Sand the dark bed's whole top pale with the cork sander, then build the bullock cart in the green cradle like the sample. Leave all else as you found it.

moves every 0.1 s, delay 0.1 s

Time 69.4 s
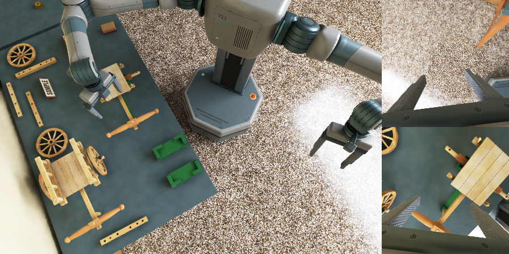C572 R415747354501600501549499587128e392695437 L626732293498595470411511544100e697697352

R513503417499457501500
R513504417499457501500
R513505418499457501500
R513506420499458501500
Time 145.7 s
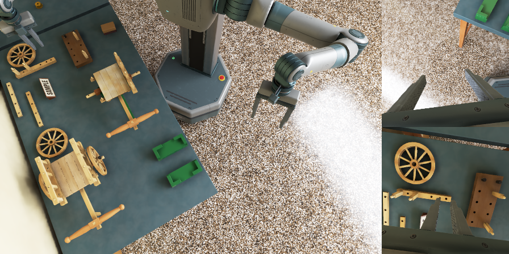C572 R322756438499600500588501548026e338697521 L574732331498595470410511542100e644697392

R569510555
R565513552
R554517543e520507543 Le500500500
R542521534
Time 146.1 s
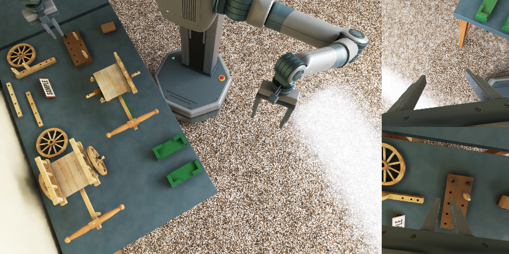C572 R342758454499600500588501548026e344699539 L574732331498595470410511542100e644697391

R527529521
R516537512
R508537506
R504530503
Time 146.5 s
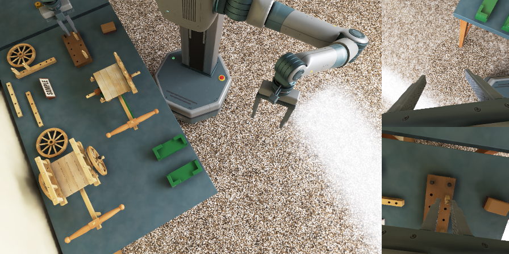C572 R352766462499600500588501548026e348701547 L574732331498595470410511542100e644697392

R501519502
hold
hold
hold
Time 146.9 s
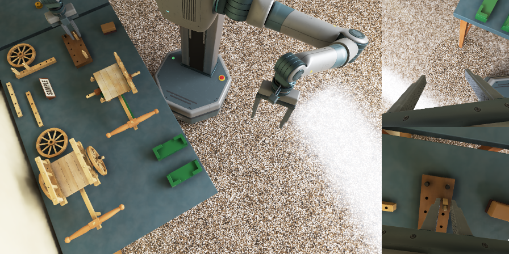C572 R353774463500600500588500548026e348701547 L574732331498595470410511542100e644697391

hold
R500501500500500500474
hold
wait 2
R501500501
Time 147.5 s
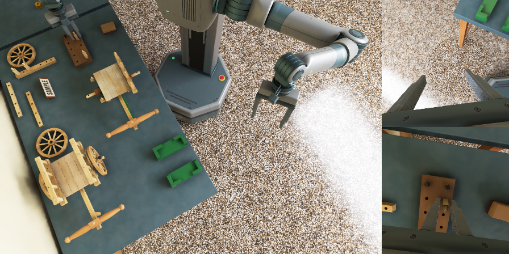C572 R353774463500600500588500548026e348701547 L574732331498595470410511542100e644697392

hold
hold
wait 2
R500496501
R500490500
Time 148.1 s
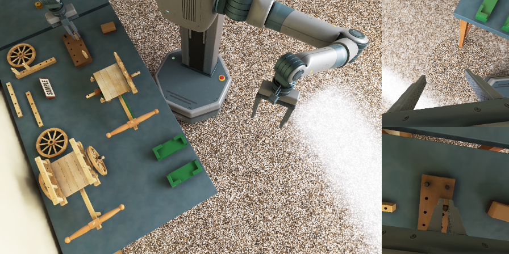C572 R353774463500600500588500548012e348701547 L574732331498595470410511542100e644697392

R499483499
R497478497
R488476490
R478477481
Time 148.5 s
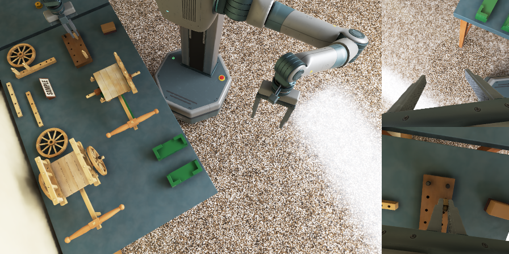C572 R353770463500600500588500548012e348700547 L574732331498595470410511542100e644697392

R464482470
R453488459
R445496452
R440502448
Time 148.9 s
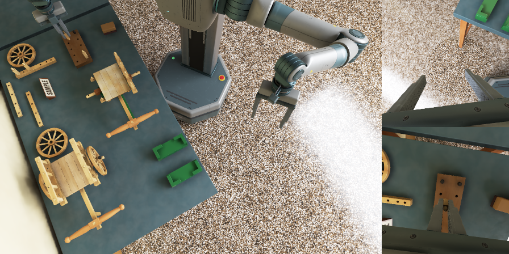C572 R344764455501600500588499548012e344700540 L574732331498595470410511542100e644697392

R439507447
R438511447e484496443 Le499500500
R443513451
R449512456
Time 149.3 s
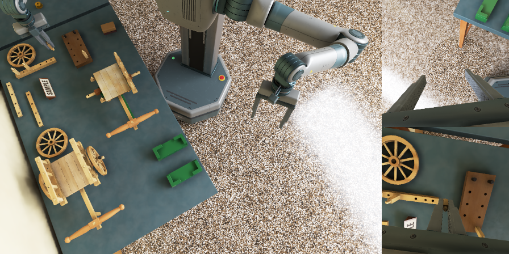C572 R326765439502600501588498548012e338699523 L574732331498595470410511542100e644697392

R460510466
R471507477
R482505487
R491502494
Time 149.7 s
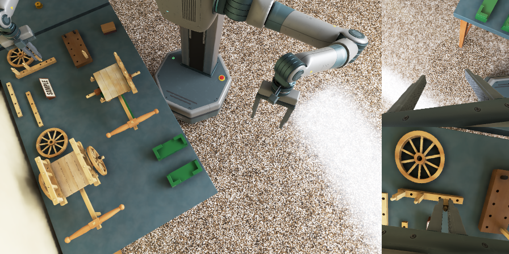C572 R312768427501600501588499548012e335698508 L574732331498595470410511542100e644697392

hold
hold
hold
R500504500
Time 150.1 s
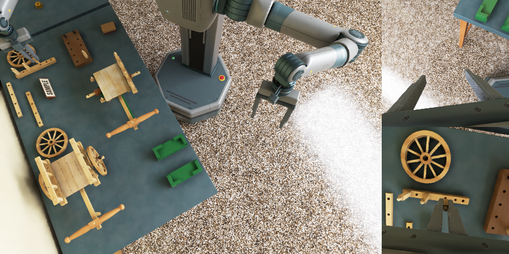C572 R310769426500600500588500548012e335698506 L574732331498595470410511542100e644697392

R501508499
R501512499
R501512500
R500513501
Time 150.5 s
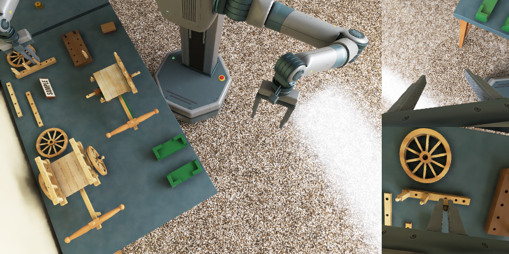C572 R310771425500600500588500548012e335699506 L574732331498595470410511542100e644697392

R500513501
R501514501
R500517501
hold
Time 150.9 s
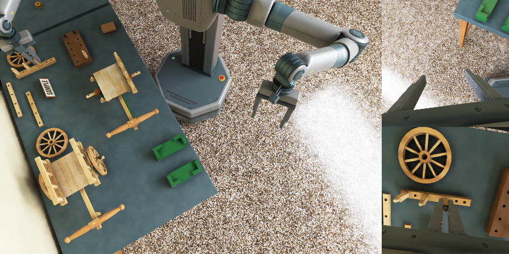C572 R310772425499600500588501548012e335699506 L574732331498595470410511542100e644697391

hold
R500512501
R500504500
R501498501
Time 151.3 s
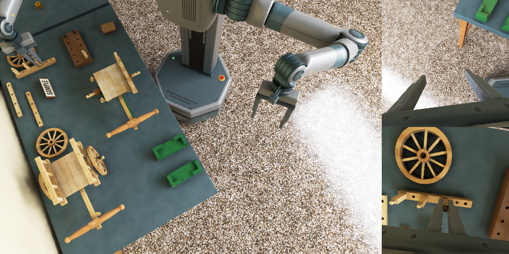C572 R310776425500600500588500548012e335700506 L574732331498595470410511542100e644697392

hold
hold
R500498501
hold
hold
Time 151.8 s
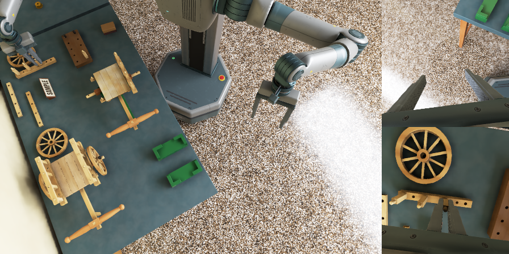C572 R310775425500600500588500548012e335700506 L574732331498595470410511542100e644697392

hold
R501500500500500501514
hold
hold
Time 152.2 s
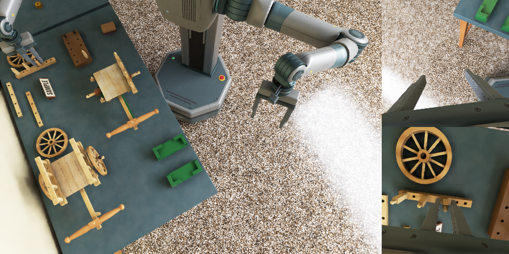C572 R310775425500600500588500548026e335700506 L574732331498595470410511542100e644697392

R500500501
R500496501
R500490501
R500481501
R501473501
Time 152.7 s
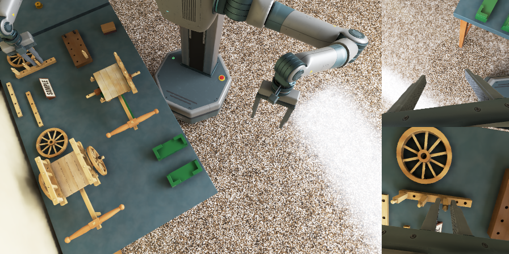C572 R310774425499600500588500548026e335700506 L574732331498595470410511542100e644697392

R505467502
R513465503
R529467506
R548470509
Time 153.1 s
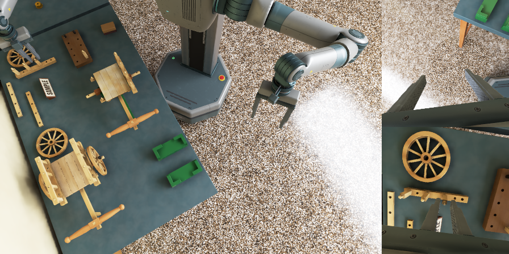C572 R311766425499600500588501548026e335698507 L574732331498595470410511542100e644697392

R566476512
R579482514e504493520
R585490516500500499500e503495518
R589497517
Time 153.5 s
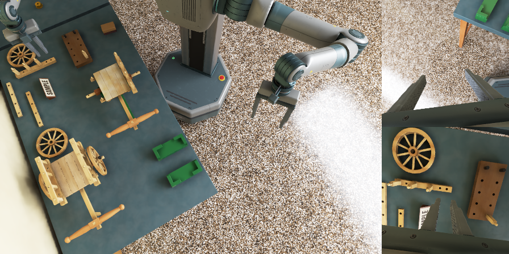C572 R327757428499600500588501548026e336697512 L574732331498595470410511542100e644697392

R588504517
R583509516
R571515514
R555521511
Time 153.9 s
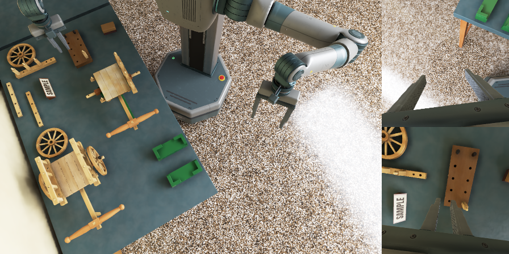C572 R353757432498600500588502548026e337696515 L574732331498595470410511542100e644697391

R537529508
R521538505
R510540503
R504534502
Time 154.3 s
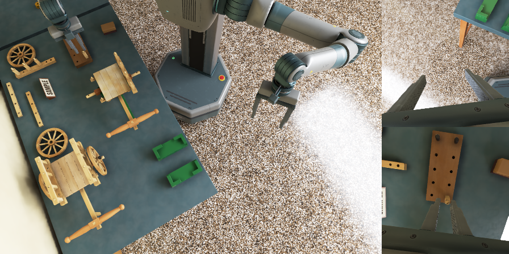C572 R367764435499600500588501548026e336698514 L574732331498595470410511542100e644697391

R502524501
hold
hold
hold
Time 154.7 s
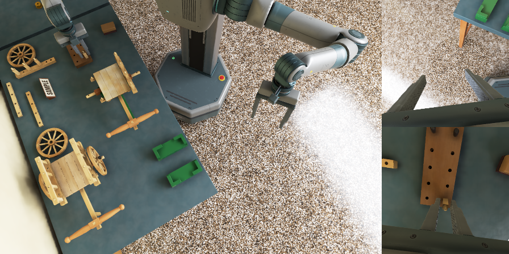C572 R368773435500600500588500548026e336700513 L574732331498595470410511542100e644697391

hold
R500500501
hold
R500500501500500500474
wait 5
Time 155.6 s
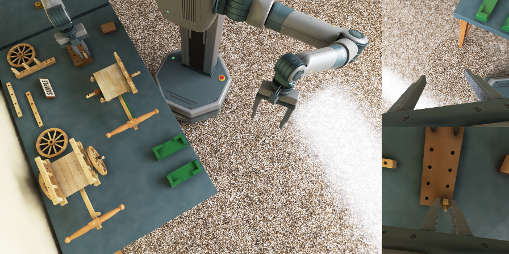C572 R368774435500600500588500548026e336700513 L574732331498595470410511542100e644697391

hold
hold
R500497501
R500492501
R499485501
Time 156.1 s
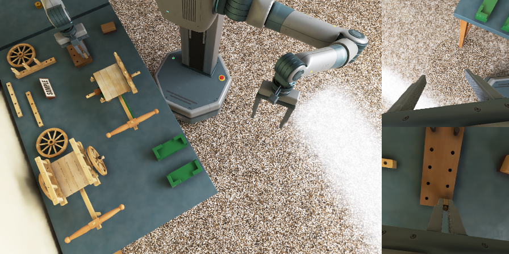C572 R368774435500600500588500548012e336700513 L574732331498595470410511542100e644697391

R496479500
R487476500
R473476499
R456481498
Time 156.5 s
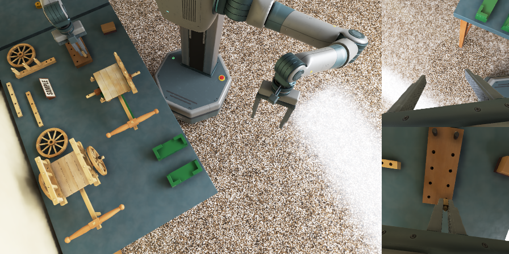C572 R367769435500600500588500548012e336699514 L574732331498595470410511542100e644697391

R439489496
R427498495e503498510
R421506496e501499505
R422511496e500499501
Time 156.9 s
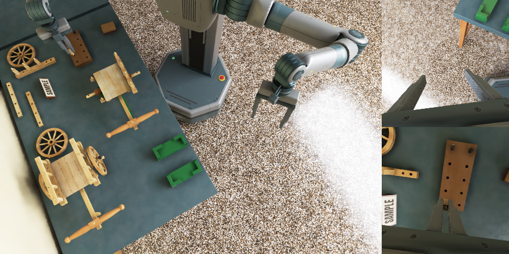C572 R352764434501600500588499548012e337698517 L574732331498595470410511542100e644697391

R429513497
R441512497
R457510498
R472506499
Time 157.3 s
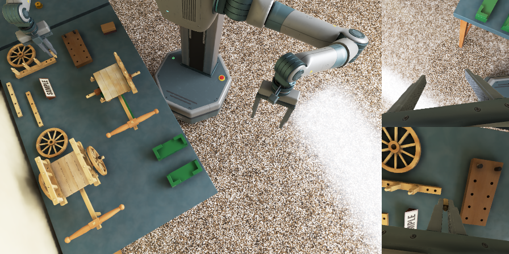C572 R329767432501600500588499548012e337698517 L574732331498595470410511542100e644697392

R485503500
hold
hold
hold
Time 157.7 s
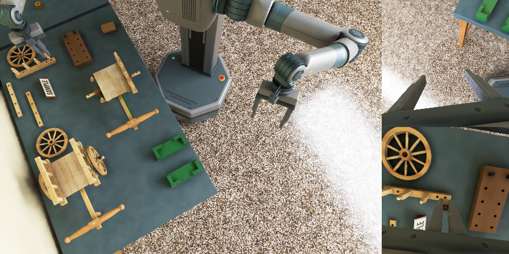C572 R322769432500600500588500548012e337699516 L574732331498595470410511542100e644697392

hold
R501505501
R500509501
R500512501
R500512501
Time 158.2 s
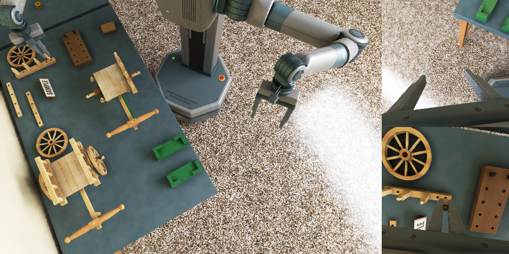C572 R322770432500600500588500548012e337699515 L574732331498595470410511542100e644697392

R500513501
R501514501
R500515501
R500515501
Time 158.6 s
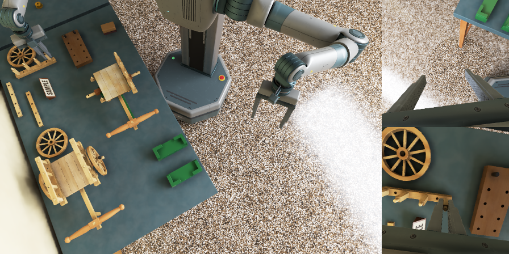C572 R322773432500600500588500548012e337700515 L574732331498595470410511542100e644697392

hold
hold
R500504501
R500501501
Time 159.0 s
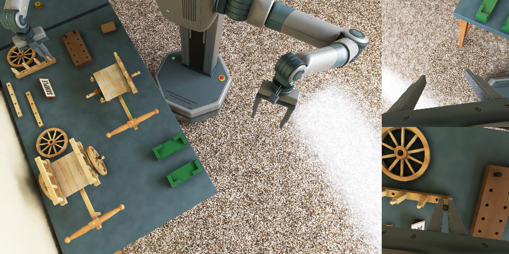C572 R322775432500600500588500548012e337700515 L574732331498595470410511542100e644697392

hold
hold
hold
R500501501500499500524
hold
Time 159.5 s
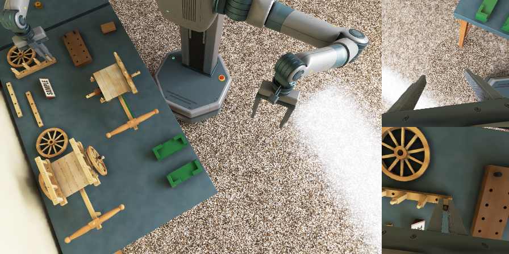C572 R322775432500600500588500548012e337700515 L574732331498595470410511542100e644697392

hold
hold
R501498501
R501493501
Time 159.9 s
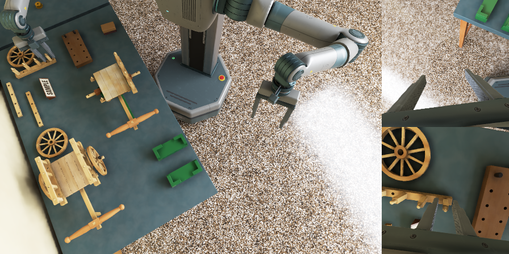C572 R322775432500600500587500549036e337700515 L574732331498595470410511542100e644697392

R500487501
R500478500
R500470501500501500500
R500459500500504500500
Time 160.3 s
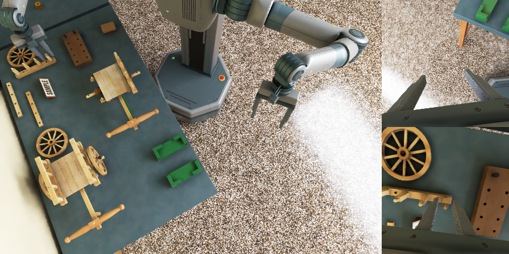C572 R322772432500600500587500549036e337700515 L574732331498595470410511542100e644697392

R499450500500510500500
R497439499500520500500
R495431498500531500500e499483489
R491427496500538500500e498480484
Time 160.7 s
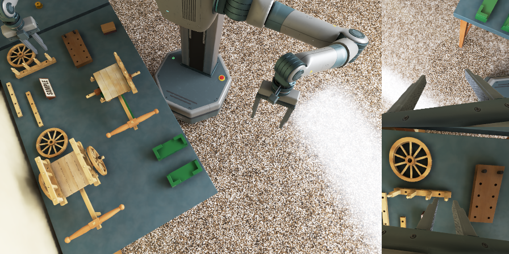C572 R321756432500600500593500538036e337697515 L574732331498595470410511542100e644697392

R488428494500542500500e498478479
R482439491500539500500e498479476
R478456489500535500500
R474484487500533500500
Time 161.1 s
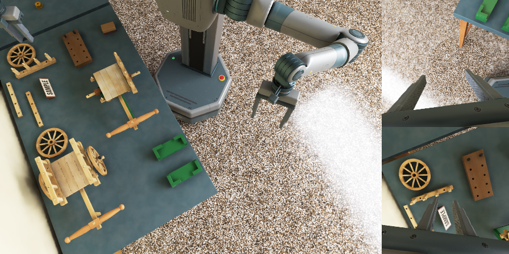C572 R318737430500600500600500502036e336691510 L574732331498595470410511542100e644697392

R472511485500533500500
R473537486500536501500
R476555488500540501500
R481567491500543501500
